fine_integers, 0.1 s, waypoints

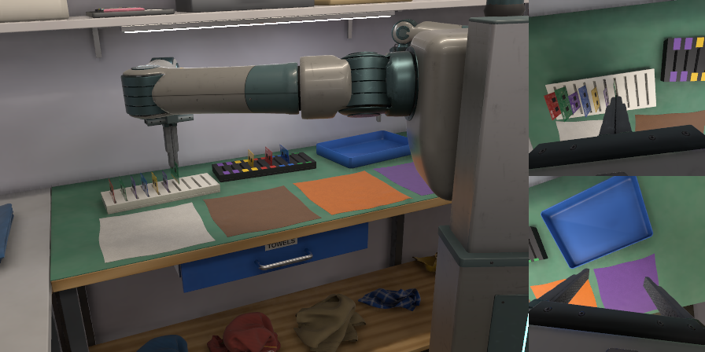R 668 29 160, 0 0 -100, 0 -100 0, 128. L 463 716 97, 0 0 -100, 45 -89 0, 1. Base. Camera -877 389 534, 94 5 -34, 4 -100 -4
66838,2859,15967,31391,-3,-37,12800,46251,71571,9695,-30534,-7284,-38,50,0,0,0

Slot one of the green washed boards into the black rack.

66850,2847,15964,31410,0,-25,12800,46492,71100,11930,-30609,-7183,-80,48,0,0,0
